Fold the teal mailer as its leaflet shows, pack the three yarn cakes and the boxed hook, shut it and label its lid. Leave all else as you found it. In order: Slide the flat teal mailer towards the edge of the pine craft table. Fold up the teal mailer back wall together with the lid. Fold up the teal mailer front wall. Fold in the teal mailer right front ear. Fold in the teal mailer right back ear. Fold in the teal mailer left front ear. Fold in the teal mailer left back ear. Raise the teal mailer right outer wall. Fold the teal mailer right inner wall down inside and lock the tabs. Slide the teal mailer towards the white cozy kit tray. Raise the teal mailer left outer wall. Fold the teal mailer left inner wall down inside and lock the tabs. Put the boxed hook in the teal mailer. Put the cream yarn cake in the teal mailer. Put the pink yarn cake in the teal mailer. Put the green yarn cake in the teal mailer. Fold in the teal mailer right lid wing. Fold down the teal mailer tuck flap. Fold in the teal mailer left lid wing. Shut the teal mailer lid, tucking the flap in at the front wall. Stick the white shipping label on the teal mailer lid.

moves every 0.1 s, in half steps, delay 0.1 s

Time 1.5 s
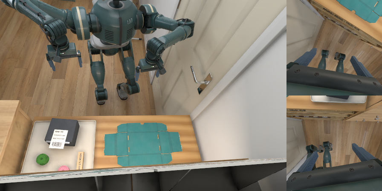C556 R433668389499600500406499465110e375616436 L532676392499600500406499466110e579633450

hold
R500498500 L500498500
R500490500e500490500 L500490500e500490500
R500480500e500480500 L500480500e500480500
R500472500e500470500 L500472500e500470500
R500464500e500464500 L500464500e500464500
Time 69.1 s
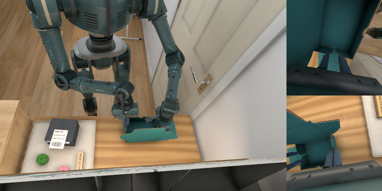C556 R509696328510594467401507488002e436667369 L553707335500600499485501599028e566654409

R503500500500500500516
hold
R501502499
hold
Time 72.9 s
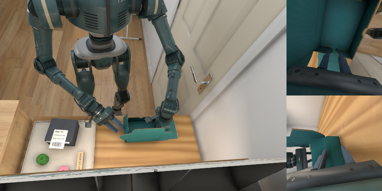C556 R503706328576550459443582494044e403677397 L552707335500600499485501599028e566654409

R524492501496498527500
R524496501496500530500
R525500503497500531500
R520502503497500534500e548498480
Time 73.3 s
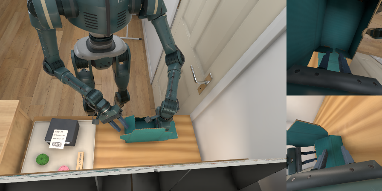C556 R508704328564564457427567491044e416679397 L552707335500600499485501599028e566654409

R516506501497500537500
R514508500495500537500
R513508498495500537500
R510510499495500537500
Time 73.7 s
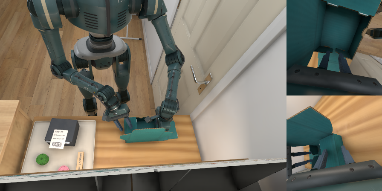C556 R511705329546576454412546489044e426678393 L552707335500600499485501599028e566654409

R508510497495500537500
R508510497493500535500
R507508496492502534500e537484469
R507510496492502534500e534482466
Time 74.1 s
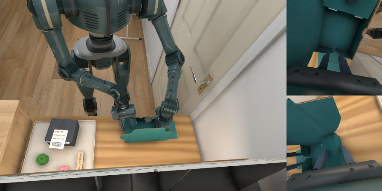C556 R513706328527583451404524488044e433676390 L552707335500600499485501599028e566654409

R507510493490500533500e532482467
R507514487483500526500e525486477
R506520480476500519500
R504524476475500514500
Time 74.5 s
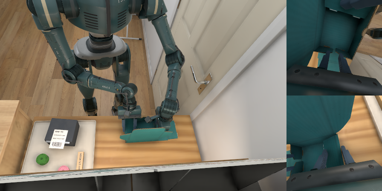C556 R514708327506580441401499488044e441672383 L552707335500600499485501599028e566654409

R501524473473498513500
R501524470472496512500
R500522472476496510500
R501516482486498506500
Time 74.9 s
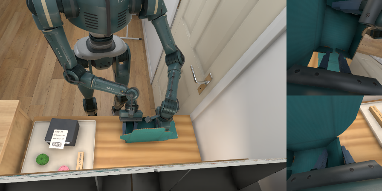C556 R514712321500566425402487488045e442671382 L552707335500600499485501599028e566654409

hold
hold
hold
R497502497501500501490
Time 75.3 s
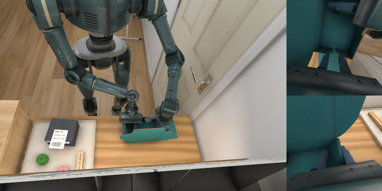C556 R514713320499563422402485488045e443671382 L552707335500600499485501599028e566654409

R493502496501500501490
R491500497501500499490
R491498497501500499490
R489498497501502501490
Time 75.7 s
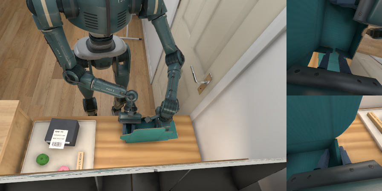C556 R513713320500563422402485488032e441671381 L552707335500600499485501599028e566654409

R486498497501502504490
R489498497501502504490
R491498497501502504490
R497498497500502503492
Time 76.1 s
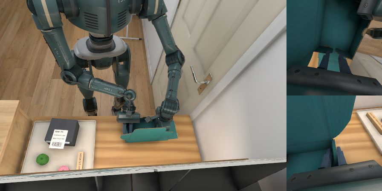C556 R511712319501564423402486488014e438672381 L552707335500600499485501599028e566654409

R500498497499502504494
R497508497499502504494
R497518497499502504494
R497526497
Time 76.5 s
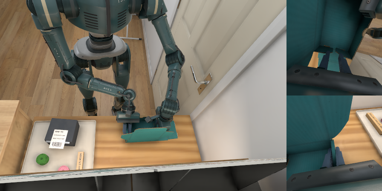C556 R511711319502564423402487487011e438672381 L552707335500600499485501599028e566654409

R497530497
R497530497
R497536497 L503520506503500500500
R497538497
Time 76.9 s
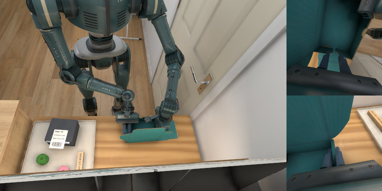C556 R511713319504563423402489486011e437672382 L552707335500600499485501599028e566654409

hold
hold
R499546499503504511511
R499552499
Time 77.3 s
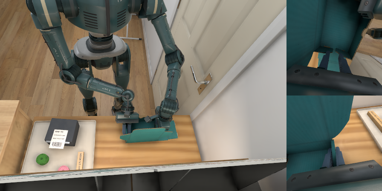C556 R511713319504563422402489486011e437672382 L552707335500600498485502599028e566654409

R497548497
hold
hold
hold
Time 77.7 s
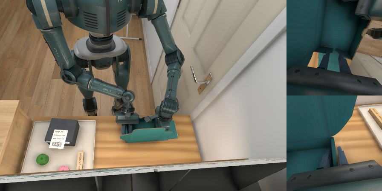C556 R511715320502566425402487485022e438672382 L552707335500600498485502599028e566654409

R500534494490506504500
hold
hold
R500510494
R500490497493506501500e501498496 L504518504
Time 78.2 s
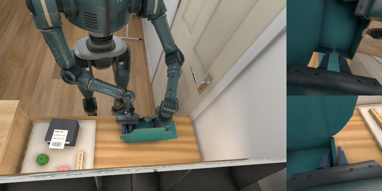C556 R511715320502567426402486485022e439672382 L552707335500600498485502599028e566654409

R500482506503506494500 L504502501
R502480516517506489500 L504484501501498499500
R500484523527506487500 L506468503499486501500
R502488524532504487500 L507462504494472506500
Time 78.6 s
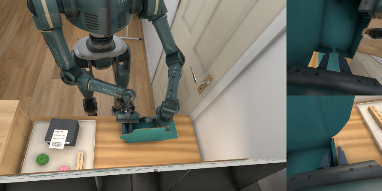C556 R511712321502572431401490487022e438673382 L552706335500600500485500599030e567654409

R499496524535502493500 L504476504492460509500
R499502524535502498500 L499490501492450509500
R499506524535502501500 L497496500490446510500
R499508524534500503500 L496496499490446510500
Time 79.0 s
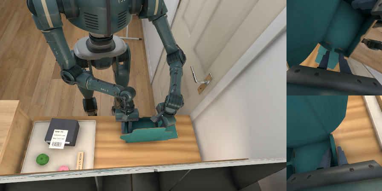C556 R510711327505589454401500488022e440672382 L553700336495600493452504588030e568656414

R499506516523500503500 L497496500492446511500
L496496499492446511500
R499502501500500500500 L497496500490444510500
R500500500 L497496500490444510500
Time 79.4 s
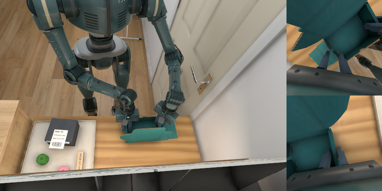C556 R510712330504594467401500488022e442671382 L552699336492598485424504565030e566659418

L499496501490446510500
L499496499490446510500
L499496499490446510500
L500494500490446510500
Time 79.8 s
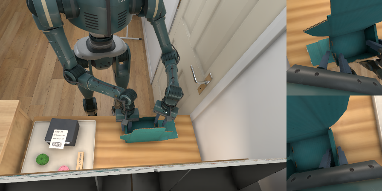C556 R510712330504594466401500488022e441671382 L552697336494596473403500523030e561665423

L500494500490446510500
L500496500490448510500
L500498500494468506500
L500500500
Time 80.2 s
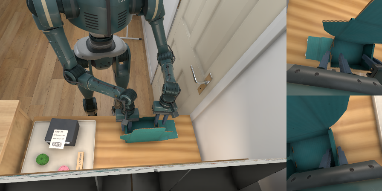C556 R510712330504594466401500488022e441671382 L552696336499594465401493485030e557669427

hold
L500502500500500500500
hold
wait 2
R499502501 L499500501
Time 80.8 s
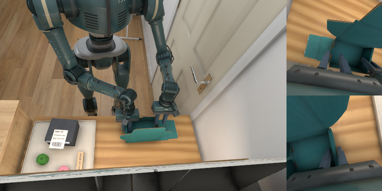C556 R510712330504594466401500488022e441671382 L552696336499594465402493484030e556669427

L497498503
R497500500
hold
hold
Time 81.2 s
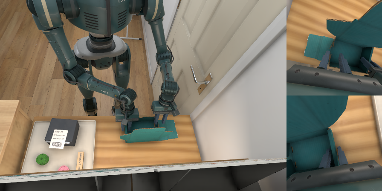C556 R510712330504594466401500488022e441671382 L552696336499594465402493484030e556669427

hold
R501502499500500500478 L500500500500500500530
R501504496
R500502497500498500500
R497500497
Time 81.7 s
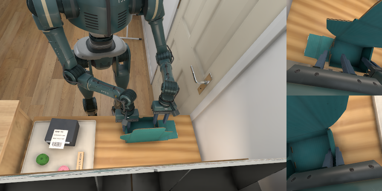C556 R510712330504594466401500488009e441671382 L552696336499594465402493484052e556669427

R480500492
R460500486
R450500482500498500500
R450502482 L500504497
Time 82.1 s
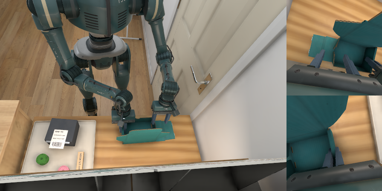C556 R503712327505594466401500487009e435673381 L552696336499594465402493484060e556669427

R453500482500498500500e459506490 L498518487
R453500482500498500500 L494534477
R452502483 L493542473
R452502483500498500500 L494544475
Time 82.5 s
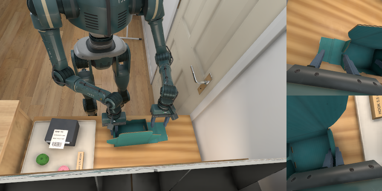C556 R492712323506594466401500485009e426674380 L551702332499594465402493484060e554669424

R452500481 L498546484
R456500482501498501500 L499544493
R473500490 L499528499
L500510500
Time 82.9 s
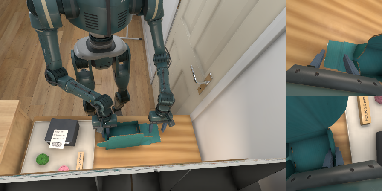C556 R484712320506594467401500484009e420674379 L551711330499594465402493484060e553670424

R497502500
L500500500
L500502500
R500502500500500500500 L497514500
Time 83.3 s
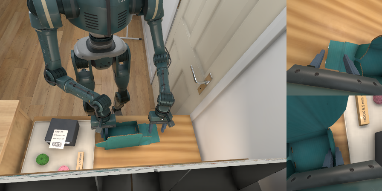C556 R483712320506594466401500483009e419675380 L551711330499594465402493484060e552670424

L497528500
L497530500500498500500
L497522500
L499514499
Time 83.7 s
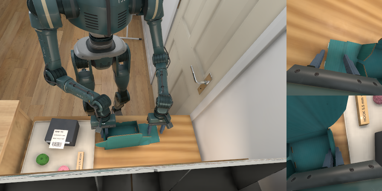C556 R483712320506594466401500483009e419675380 L550717330499594465402493483060e551671424

L499508499
L493504499
L486502497
L482500496
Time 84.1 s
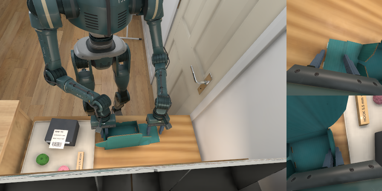C556 R483712320506594466401500483009e419675380 L548718330500594465402493483060e550671424

L483496497
L486484497
L487474499
L484470499
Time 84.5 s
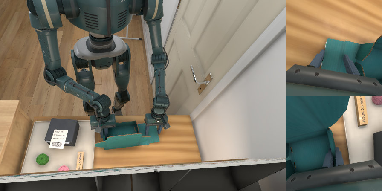C556 R483712320505594466401499483009e419674380 L547715329501594465402494482061e550671423

L480470497
L476474496
L473476496
L470480496
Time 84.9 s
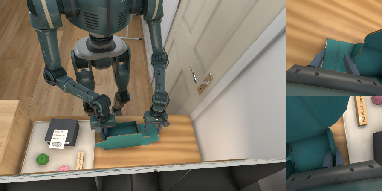C556 R483712320505594466401499484009e419674380 L544709329501594465402494482060e549670422

L469486495
L473496493
L475504495
L476510496
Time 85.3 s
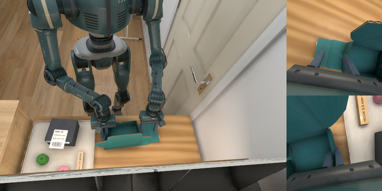C556 R483712320506594466401500484009e419675380 L538707328500594465402493483060e546671420

L480510497
L490506499
L497502500
hold
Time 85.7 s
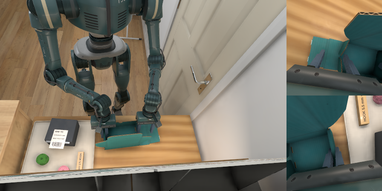C556 R483712320506594466401500484009e419675380 L535709327499594465402493483060e545671420

hold
L533494507
L564494512
L574510514
L565526511
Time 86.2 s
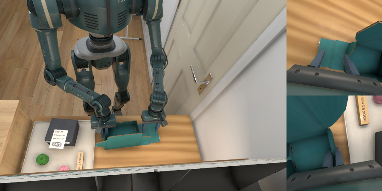C556 R483712320506594466401500484009e419675380 L545709329499594465402493483060e550670423

L538522507
L513506501
hold
hold
L500514500
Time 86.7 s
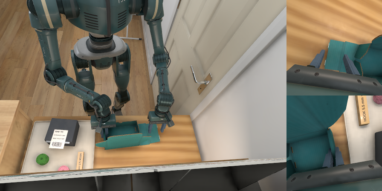C556 R483712320506594466401500483009e419675380 L550711330499594465402493483060e552670424

L499526499
L497528497
L497522497
L497516500
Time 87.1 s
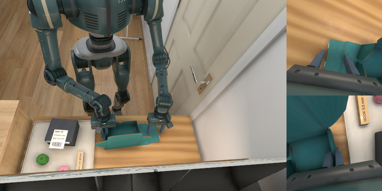C556 R483712320506594466401500483009e419675380 L550716330500594465402493483060e551671424

L497510500
L493504499
L486500497
L483498497
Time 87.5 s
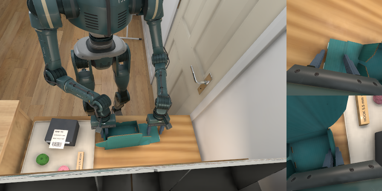C556 R483712320506594466401500483009e419675380 L549718330500594465402493483060e550671424

L483496497
L486486497
L487476499501502501500
L486472497
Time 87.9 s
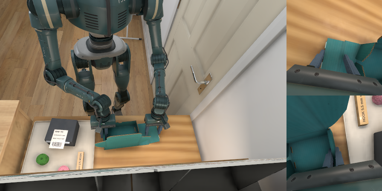C556 R483712320505594466401499483009e419674380 L547716329500594465402494482060e549671423

L483472497
L480474497
L477476497
L475480497
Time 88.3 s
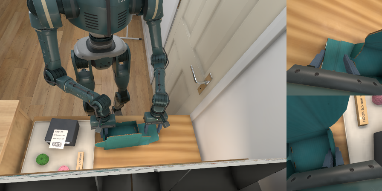C556 R483712320505594466401499483009e419674380 L544710329500594465402494483060e549670422

L470484496
L467496496
L467508496
L472512495
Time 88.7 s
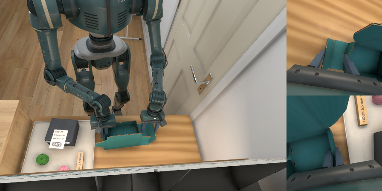C556 R483712320505594466401499483009e419675380 L539707328500594465402494483060e546671420

L476512496
hold
hold
hold
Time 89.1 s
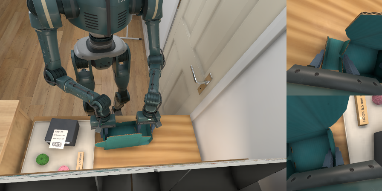C556 R483712320505594466401499484009e419675380 L535709327500594465402493483060e545671420

L506500500500500500460
L513500501500500500460
L517500503500500500460
L517500503500500500460
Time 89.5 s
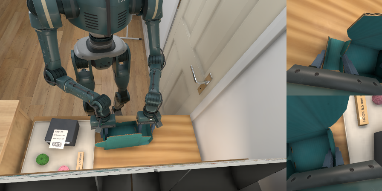C556 R483712320505594466401500484009e419675380 L537709328500594465402493483046e546671420

L517500503500500500460
L516500501
L510502501
hold
